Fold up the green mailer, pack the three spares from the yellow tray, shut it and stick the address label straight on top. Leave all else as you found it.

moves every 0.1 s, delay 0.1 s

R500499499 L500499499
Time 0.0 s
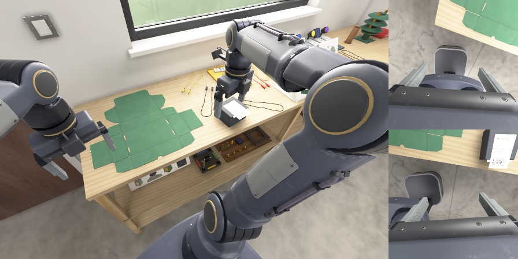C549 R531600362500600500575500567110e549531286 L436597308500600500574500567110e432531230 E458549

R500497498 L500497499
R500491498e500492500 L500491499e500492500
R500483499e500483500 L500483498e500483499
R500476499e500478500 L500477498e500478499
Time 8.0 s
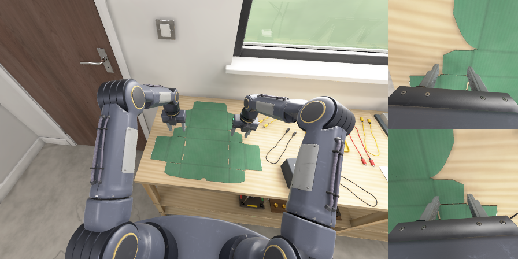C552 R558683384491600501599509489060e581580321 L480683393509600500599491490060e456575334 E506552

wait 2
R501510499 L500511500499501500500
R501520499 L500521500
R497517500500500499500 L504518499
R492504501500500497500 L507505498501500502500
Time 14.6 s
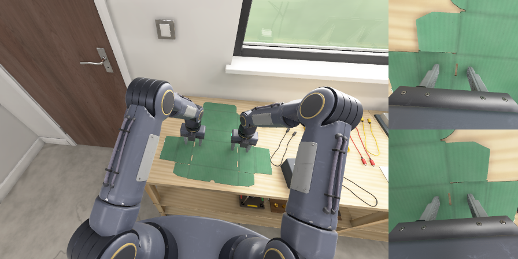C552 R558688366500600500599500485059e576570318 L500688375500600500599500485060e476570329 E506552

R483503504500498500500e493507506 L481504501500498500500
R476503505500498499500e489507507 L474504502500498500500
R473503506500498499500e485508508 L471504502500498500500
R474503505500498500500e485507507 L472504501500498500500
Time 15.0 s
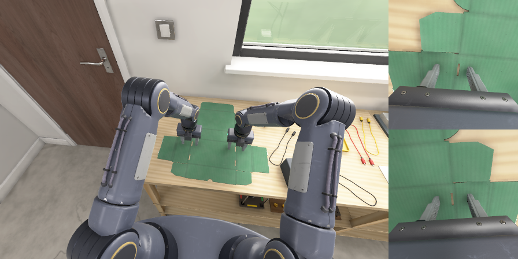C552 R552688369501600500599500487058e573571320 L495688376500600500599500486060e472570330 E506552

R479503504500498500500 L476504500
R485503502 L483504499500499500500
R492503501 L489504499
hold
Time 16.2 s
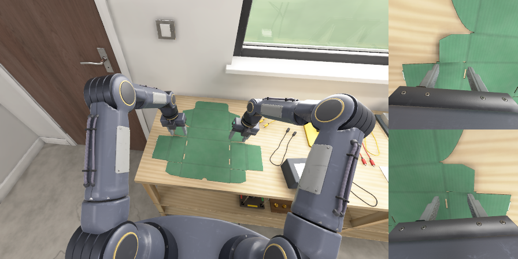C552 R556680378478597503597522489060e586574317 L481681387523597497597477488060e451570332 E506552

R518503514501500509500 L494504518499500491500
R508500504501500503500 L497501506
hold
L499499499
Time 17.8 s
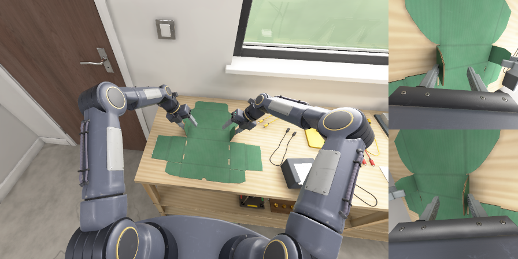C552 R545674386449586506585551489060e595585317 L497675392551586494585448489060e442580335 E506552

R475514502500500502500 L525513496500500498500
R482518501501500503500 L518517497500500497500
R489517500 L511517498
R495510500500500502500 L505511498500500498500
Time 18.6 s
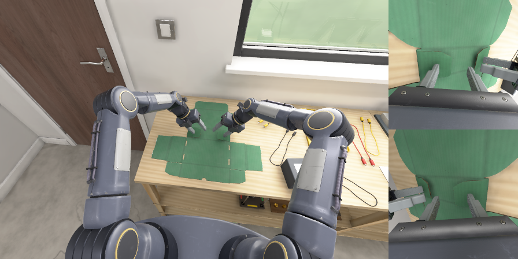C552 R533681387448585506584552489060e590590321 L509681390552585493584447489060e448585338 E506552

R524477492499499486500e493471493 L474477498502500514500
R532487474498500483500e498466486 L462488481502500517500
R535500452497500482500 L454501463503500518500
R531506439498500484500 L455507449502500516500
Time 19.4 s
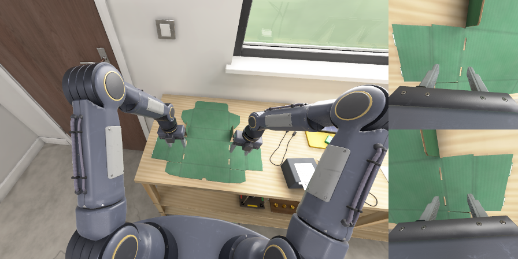C552 R553677356484599502598516487060e586561308 L482678365517599498598483488060e451557323 E506552

R501514439499499496500 L484515441500500505500
R498510460499499498500 L491511461
R499504485
hold
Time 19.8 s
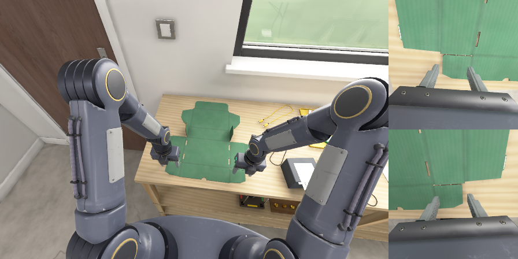C552 R554682333491600501599509488060e579553305 L475683342509600499599491488060e454552318 E506552

hold
R498510499500501499500 L500510499500500501500
R497519499500501498500 L501519499500500502500
R494515500499500497500 L505516499500500502500
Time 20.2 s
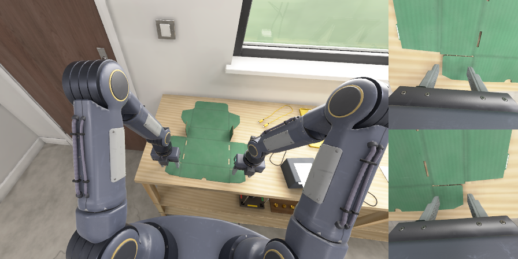C552 R554685333492600501599508487060e578554306 L475686342508600499599492488060e455553320 E506552

R491505501499500497500 L508505498500500503500
R492499500500500494500 L508500498501501506500
R495495500499500491500 L506496498501501508500
R495491500499499490500 L506493498501501509500
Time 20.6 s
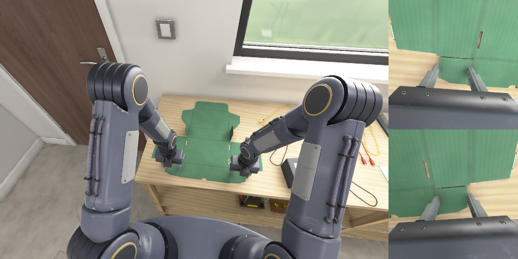C552 R552687333500600500599500487061e569556310 L477688342500600500599500487061e465555320 E506552

R494487501499499493500 L506488499501500507500
R489480501500500502500 L511480498500500498500
R484475502502500511500 L516475498499500489500
R478474502502500511500 L522475497499500489500
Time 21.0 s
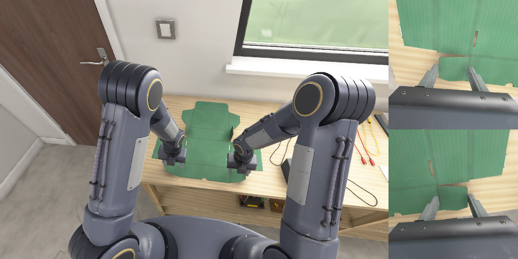C552 R550681333506600498599494487062e562552308 L478682342494600500599505488063e473551315 E506552

R477479502501499507507 L523479497500501493507
R494489500502499513500 L506488499499501487500e467495500
R516497497503500522500e561506484 L484497501497501478500e432503510
R528511496503501524510e572520487 L473512503497500476510e420518518
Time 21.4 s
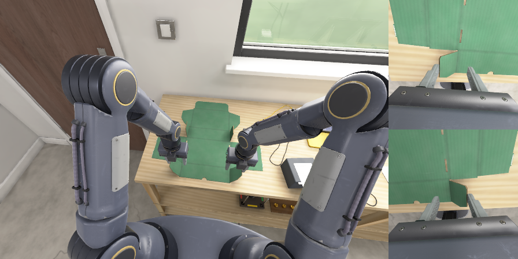C552 R546674334490599501599510488060e572548302 L482675342511599498599489487060e463546312 E506552

R525528496504500522500e570538496 L475528503498500478500e427535525
R517530497503500516490e552538501 L483529502499500484490e448535522
L492514501499500492500e476518510
R501502499 L497502499500500498500e495504502
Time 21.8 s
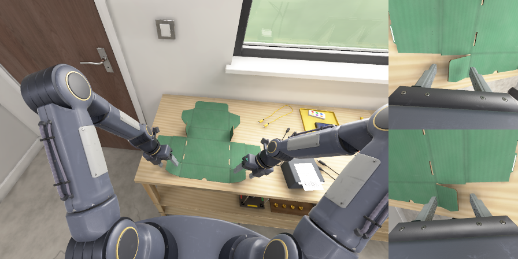C552 R555684332463593504592537488070e599560298 L473684343537593495592463488070e434557319 E506552

R500499498500500500500 Le500501500
hold
hold
hold
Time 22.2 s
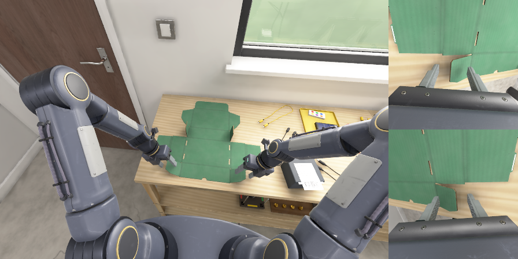C552 R555683332463593504592537488060e600561298 L473684343537593495592462488060e432558320 E506552

R485494501501500510500 L515494496498500491500
R471487503503500518500 L530486494498500483500
R466479504502500513500 L536478494499500488500
R464475503501499504500 L536475494
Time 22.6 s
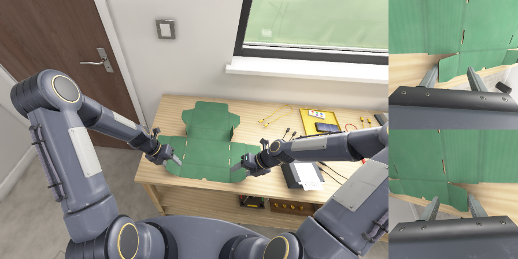C552 R550681333451587506586549489060e607565296 L479682342548587494587451489061e426560319 E506552

R463483503 L537483494
R466495503 L534495495
R471506503 L529507496500500499500
R474513503500500502500 L525514496500500498500
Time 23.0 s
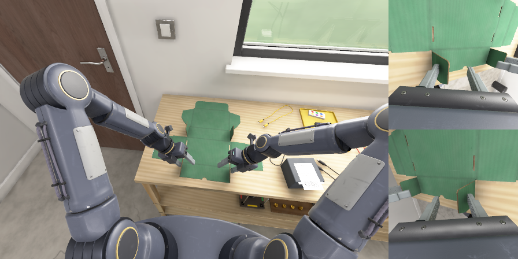C552 R535674335449586506585552490060e600561300 L494675340551586494585449489061e434556319 E506552

R482517502 L517517497499500497500
R489518500501500503500 L511517497499500497500
R495511500 L505511499
R498503499 L502503499
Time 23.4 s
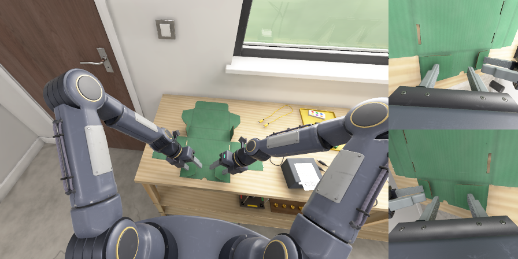C552 R527681336447584506584554490060e597568307 L502681339553584493584446490060e436564326 E506552

R500496499500500498500 L500497499500500501500
R503489499499500496500 L496489499501500504500
R513481497499500491500 L486481500502500509500
R525478498498500487500 L476478505502500513500
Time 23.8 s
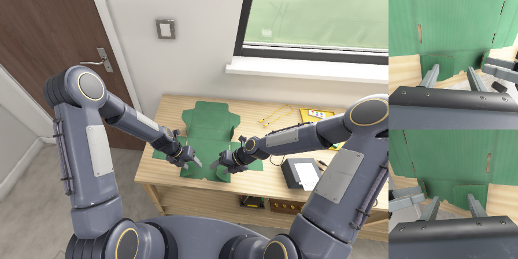C552 R528679336450586506586550489060e594565306 L501679339549587494586450489060e439561324 E506552

R537487511498500484500 L468487521502500516500
R545500527498500484500 L463500537502500516500
R551506532498500485500 L458506543502500515500
R554507527498500487500 L454507540502500513500
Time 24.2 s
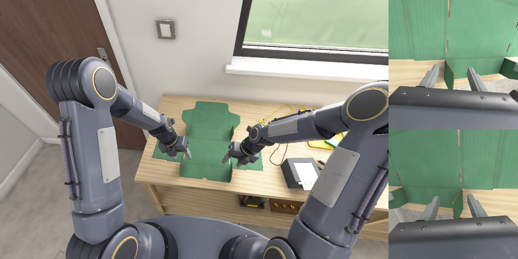C552 R541674341468595504594532489060e584554303 L489675348532595496594468488060e450551318 E506552

R556506521499500489500 L451506535502500511500
R555507518499500490500 L451507532501500510500
R552513517499500491500 L454513530501500509500
R544518515500500493500 L461518526501500507500
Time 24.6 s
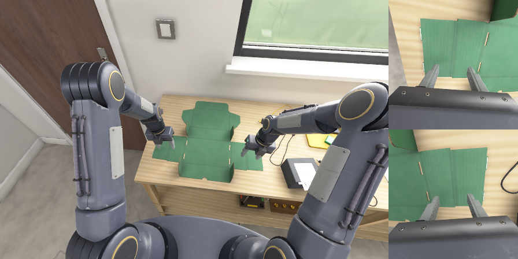C552 R565678351484599501598516488060e584556305 L469678363515599498598485488060e452555321 E506552

R526513509500500496500 L476513515501500504500
R508504502500500498500
hold
R499499498
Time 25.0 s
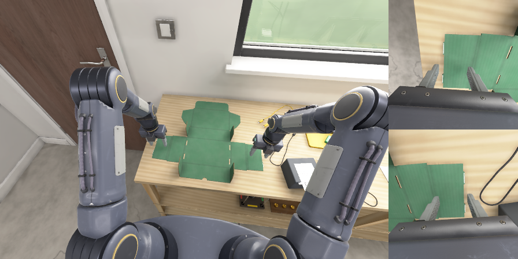C552 R577683356491600501599509488060e586561308 L458683370509600498599491487060e451561326 E506552

R500501499 L500501500
R500509500500501499500 L501510500501499501500
R499517500500501498500 L504518500501499502500
R494514501500500497500 L507515499501500503500
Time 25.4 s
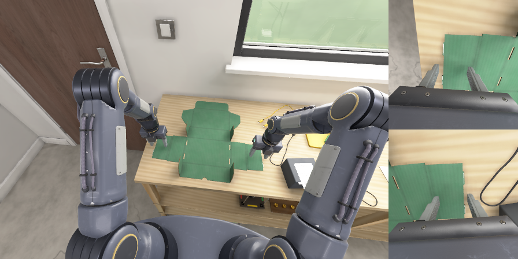C552 R577684356492600501599508487060e586562309 L458685371508600499599492488060e452561326 E506552

R492504501500500497500 L509504498501500503500
R492499500500500494500 L508500498501500505500
R495495500499500491500 L506496498501500509500
R495491500499500490500 L506492498501500510500
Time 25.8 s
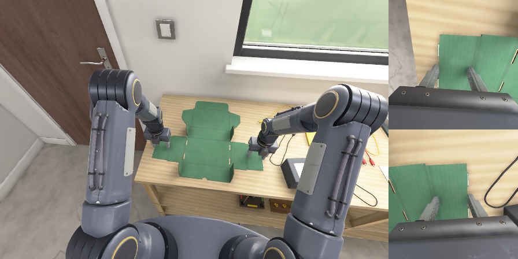C552 R575687356500600500599500487061e580563313 L460688370500600500599500488061e458563328 E506552

R493487500499500493500 L507488498501500507500
R488479500500499502500 L511480498500500498500
R483473501502499511500 L516474497499500489500
R478474502502500510500 L522473496499500489500
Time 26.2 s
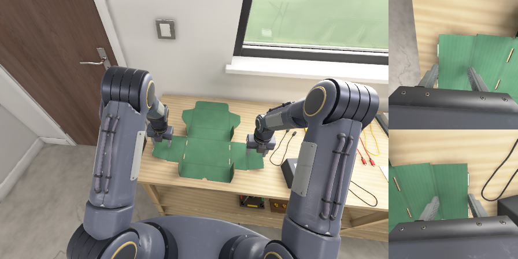C552 R574681356506600499599494487062e572559312 L462681370494600501599506488063e467560324 E506552

R474478503 L527478495e503488489
R469484503500500503500 L531484495
R472489503500500505500 L528490495499501496500
R495490500502500514500 L505491498498500486500
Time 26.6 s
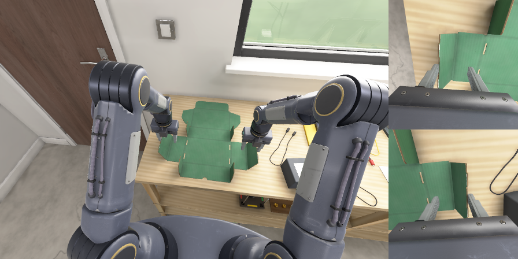C552 R564672358500600500599500487061e572554308 L472672370500600501599500488062e466554319 E506552

R521490496503500523500 L479491501497500477500
R531500495504500524500 L469501503497500476500
R527514495504500520500 L473513502498500479500
R524524496503500518500 L476523502498500482500
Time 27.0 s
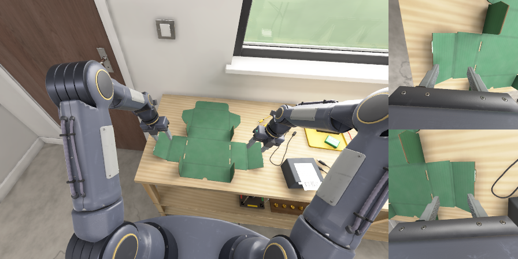C552 R572671357472596504595528488060e590556301 L465672370528596497595472489060e447554320 E506552

R520522497502500516500 L478522503499500484500
R514514497502500510500 L486514501499500490500
L495504499
hold
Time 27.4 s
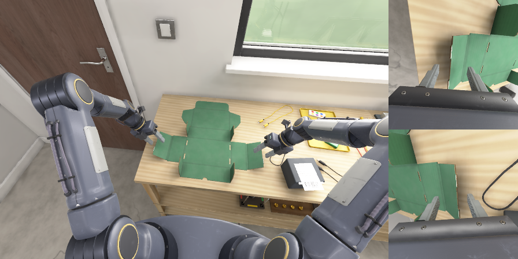C552 R579679355455589507588545489060e607568298 L457679371545589495589455489060e429565324 E506552

hold
R480505503499500505500 L520505497500500495500
R461511506499499507500 L539511495499500492500
R457514506499499497500 L542514494500500503500
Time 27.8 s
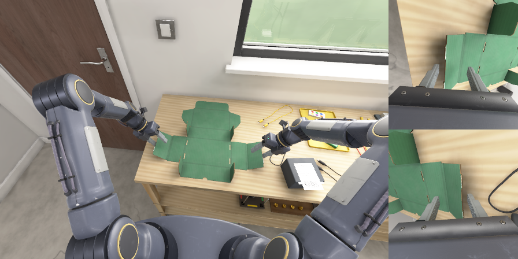C552 R573680357451587506586549489060e607570300 L463681370549587495586451489060e429566325 E506552

R463512503498500485500 L536511495502500515500
R476507501498500483500 L525507495502501516500
R488502501499500489500 L512503497502500511500
R495495500500500496500 L505495499501500504500
